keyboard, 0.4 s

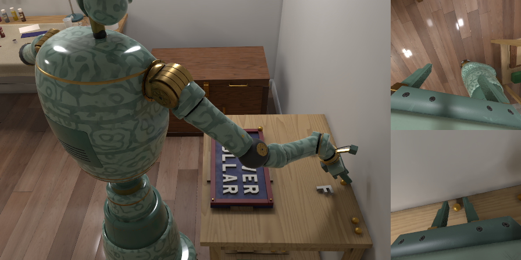R 510 1009 879, 62 79 -2, -5 1 -100, 34. L -458 982 1428, 0 100 0, 85 0 -53, 110. Base. Camera 1055, -3 65 76, 100 5 0

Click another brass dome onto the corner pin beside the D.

R> a1 f18 w4
